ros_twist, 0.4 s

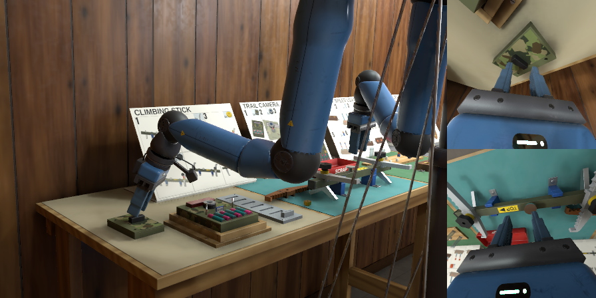R 378 -425 965, 15 -10 -98, 2 99 -10, 42. L 509 338 878, 33 24 -91, -60 80 0, 38. Base. Camera -431 922 1226, 72 -67 -18, -67 -74 2

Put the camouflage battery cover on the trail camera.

right_twist: {linear: {x: 0.000, y: 0.000, z: 0.000}, angular: {x: 0.00, y: 0.00, z: 0.00}}
right_gripper: {position: 0.042}
left_twist: {linear: {x: 0.007, y: -0.005, z: 0.002}, angular: {x: -0.43, y: 0.31, z: 1.18}}
left_gripper: {position: 0.038}
cmd_vel: {linear: {x: 0.000, y: 0.000}, angular: {z: 0.000}}
